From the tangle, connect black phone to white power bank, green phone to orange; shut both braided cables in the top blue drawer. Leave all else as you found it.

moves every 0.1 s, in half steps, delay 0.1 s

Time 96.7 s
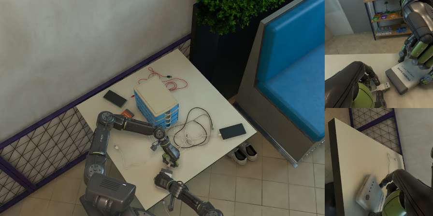C560 R495950394515587548406498533040t514509624i514583625m506545562r490543556l478542551e548861318 L503952416482592464411500546004t518467606i519441609m506455563r490457557l478458552e420888455

L500496498
Li501507496
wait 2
L500500498
hold
L500500498
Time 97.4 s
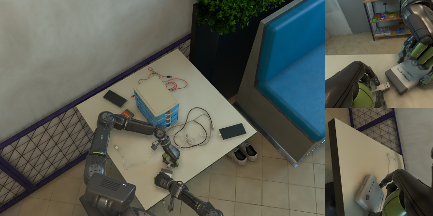C560 R495950394515587548406498533040t514509624i514583625m506545562r490543556l478542551e548861318 L503951415481591463412500547004t518467607i518441609m506455563r490457556l478458551e420888455

hold
hold
L500500494498502500500
L498502492496502498500
L498502490494502498500
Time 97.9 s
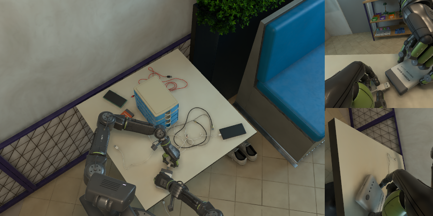C560 R495950394515587548406498533040t514509624i514583625m506545562r490543556l478542551e548861318 L503952415481591463412500547004t518467607i518441609m506455563r490457556l478458551e420889455

L498502490494502498500
L500502492
L500502496
L500504496
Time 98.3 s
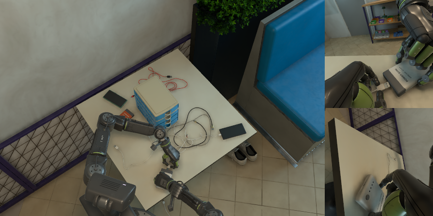C560 R495950394515587548406498533040t514509624i514583625m506545562r490543556l478542551e548861318 L502953414481590460412503548004t518467607i518441609m506455563r490457556l478458551e420890454

hold
L500500496504500500500
L502498496506500498500t501493497i502508496
L502498496506500498500t501492496i502509495
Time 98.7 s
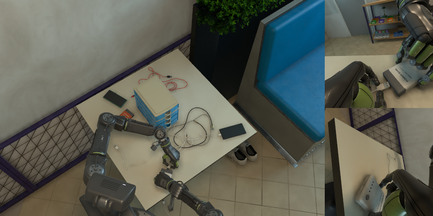C560 R495950394515587548406498533040t514509624i514583625m506545562r490543556l478542551e548861318 L503953413481590460412503548004t518467607i518441609m506455563r490457556l478458551e420890454

L502498496504500498500t501491495i502510494
L502498496t501495497i501507496r500500499
L502496496502498498500i501506497
L502496498504492498500t501494497i501507496
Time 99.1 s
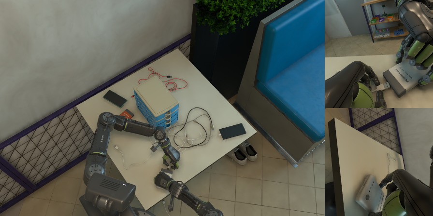C560 R495950394515587548406498533040t514509624i513583625m506545562r490543556l478542551e548861318 L503953413483591463413503548004t518467606i518441609m506455563r490457556l478458551e420890454

L498496498504486498500t501493496i501509495
L496498500504484498500t501492496
L494498500504484498500t502491495i502511494
L496498498504482500500t501492496i502510495e482482504
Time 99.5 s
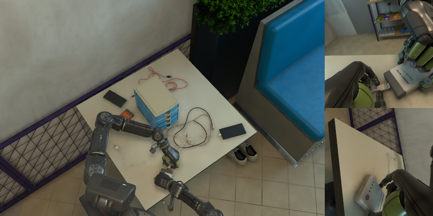C560 R495950394515587548406498533040t514509624i514583625m506545562r490543556l478542551e548861318 L503953413487592464409503541004t517467606i518441609m506455563r490457556l478458551e417889455

L496496498502482500500t501495498i501507497l500500499
L496496498502488498500
L494498496500492498500
L492498494500494500500l501500500
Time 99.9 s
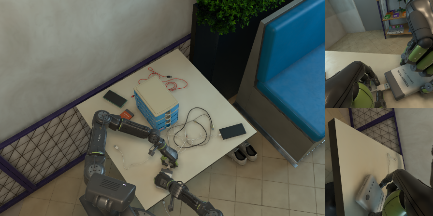C560 R495950394515587548406498533040t514509624i513583625m506545562r490543556l478542551e548861318 L502952413492593464405503530004t517467607i518441609m506455563r490457556l478458551e414886455

L492498492500496500500
L496498492t501494497i501508496
L498500492t502493497i502509495
Lt502492496i502510494
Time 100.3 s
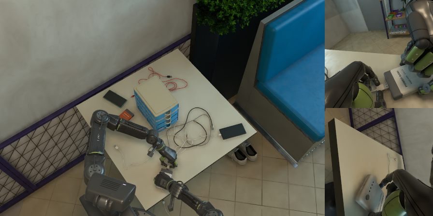C560 R495950394515587548406498533040t514509624i514583625m506545562r490543556l478542551e548861318 L501952413493593464404504527004t517467607i518441609m506455563r490457555l478458550e412886455

Lt502491496i502511494
Lt502490495i502512493
Lt502489495
Rt505537492i505464491 Lt502487493i503514491
L498498492t503482490i504518488l500500501
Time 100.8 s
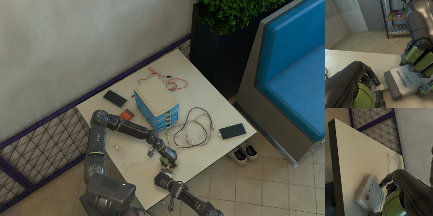C560 R495950394515587548406498533040t514509624i514583625m506545562r490543556l478542551e548861318 L501952413493593464404504527004t517467606i518441609m506455563r490457555l478458550e412886455

R500508500 L496498490500500502500t503481489i504519487
L496500490i504520486
R502508502 L496500490500498500500
R502508504 L496500488500494500500
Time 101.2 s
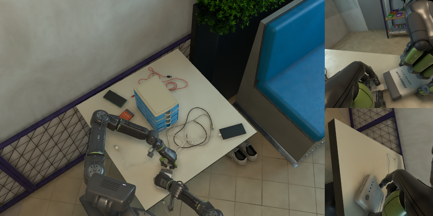C560 R495950394515587548406498533040t514509624i514583625m506545562r490543556l478542551e548861318 L501952412493593464404503527004t517467606i519441609m506455563r490457556l478458551e413885455

R504508506 L494500486500494500500
R504508508 L494500482500494500500
R506508510 L494500480500494502500
R506508510 L492500478
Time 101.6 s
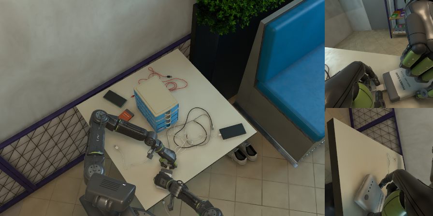C560 R495950394515587547405498533041t516508624i515582625m506545562r490543556l478542551e547860320 L501952411496593464402504521004t515467606i518441609m506455563r490457556l478458551e411885455

R506508512 L492500476
R508510512
R508510512 L494502480500500500500
R508510512 L494502480500498500500t507481489
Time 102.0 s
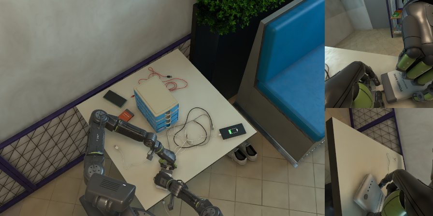C560 R495950395515587547405498532041t517507624i516582625m506545562r490543556l478542551e546858321 L500952410496593464402503520004t514467606i518441609m506455563r490457556l478458551e411884456

L494502480498498502500t506481489
R508510512
hold
hold
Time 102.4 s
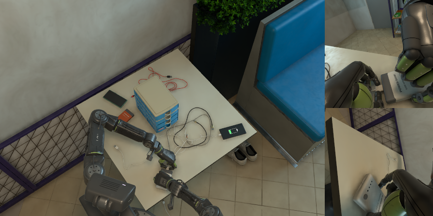C560 R495950395515587547405499532041t517507624i516581625m506545562r490543556l478542551e546858321 L500952410497593464402504517004t513466606i518441609m506455563r490457556l478458551e411884456

R508510508 L496502488
R506510504 L498502494
R504510500 L502502500
R504510496 L502502506
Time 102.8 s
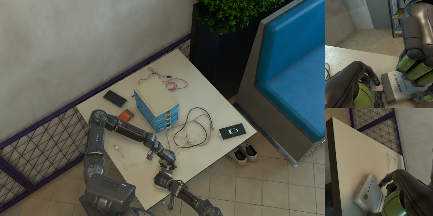C560 R495950395515587547405499533041t517507624i515581625m506545562r490543556l478542551e546859321 L500952410496593463402503518004t514466606i518441609m506455563r490457556l478458551e411884456

R504508496 L502502508
R502508496 L504502508
hold
hold
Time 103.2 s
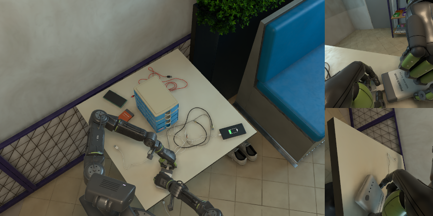C560 R495950394515587548406498533041t514508624i514582625m506545562r490543556l478542551e547861319 L501952411496593463402503519004t516467606i519441609m506455563r490457556l478458551e411885455

R500502498t504530496i504473496 L498498502t503485492i503516490
R500498498t501510500i501491500 L496498500t501495498i501506497
Rt500499500i500501500 Lt500501500i500499500
Rt499496500i499502500 L498498498t500504501i500497500
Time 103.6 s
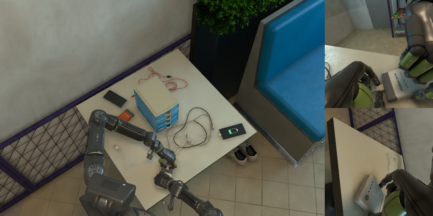C560 R495950394515587547406498533042t514507624i514583625m506545562r490543556l478542551e547860319 L500952411496593463402503518004t516467607i518441609m506455563r490457556l478458551e410885455

Rt500495500i500504500 Lt500506501i500495500
Rt501488500i500514500m500499505r500498504l500498504 Lt500510501i499489498m500501505r500502504l501502502
Rt501491500i501513500m500498507r500499504l500499503 Lt501505500i499492499m500502507l500501503
Rt501495500i501508500m500499508r500498507l501498506 Lt501501499i499496499m500502507r500502507l501502505
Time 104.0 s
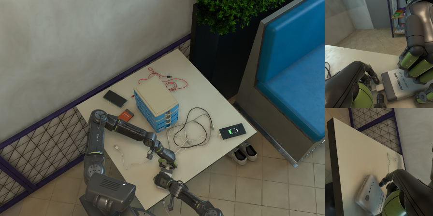C560 R495950394515587547406498533056t514498624i514593625m506545565r490542558l478541552e547860319 L500952411496593463402503518016t516475607i518433608m506456565r490458557l478459552e410884456

Rt501501500m500499507r500500504l501499503 Lm500500506l500501503
Rm500500505r500500504l500500502 Lm500500504r500500504l500500502
Ri500499500r500500502l500500502 Li500501500m500500503r500500502l500500502
R498494498r500500502 L500494498m500500502r500500502
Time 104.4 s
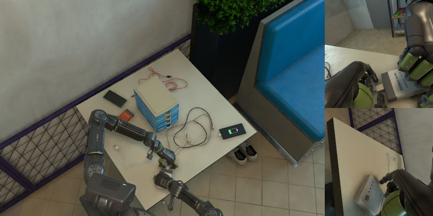C560 R495950394515587547406498533058t515497624i515597625m506543573r490541563l478540556e547860319 L500952411496593463402503518015t517474606i517431608m506457573r490459563l478460556e410884455

R498480496 L500480500r500500502
R498464494r500499501l500500502 L500460502l500500502e494480502
R496450490r500499501 L502440506
R494444486l501500501 L504424508
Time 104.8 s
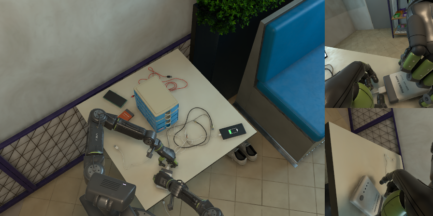C560 R495946394515587547406498533058t515497624i515596625m506543574r490541565l478539558e547856319 L500948412496593463402503518015t517474606i517432608m506457574r490459565l478460558e409882456

R496462488r500500501 L504408504500498500500l501501501
L502396500
R500498496 L502390498500500500500
Re498496502 L502388498e496462500
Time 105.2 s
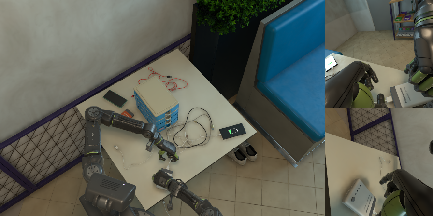C560 R494938392515587547406498533058t515497624i515596625m506544574r490540566l479539559e544848317 L501930413497593464402503517015t517474606i517432608m506456574r490459566l479461560e407876456

L502390498e498462500
L500390498e504462498
L500390498498500500500
L500388498
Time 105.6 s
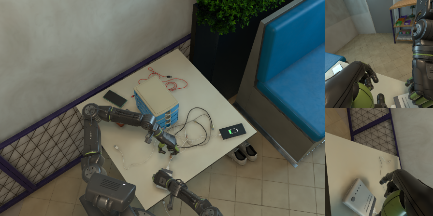C560 R495939392515587547406498533058t515497624i515596625m506544574r490540566l479539559e544847317 L501904413496593464402503518015t517474606i517432608m506456574r490459566l479461560e406868456

L502388496
L502398496
L500436496
L500476496
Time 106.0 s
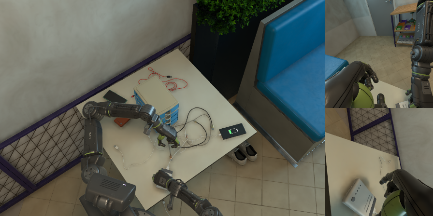C560 R495938392515587547406498533058t515497624i515596625m506544574r490540566l479539559e544847317 L501882413497593464402503518015t517474606i517432608m506456574r490459566l479461560e409862455

hold
hold
B500502503
B501507511
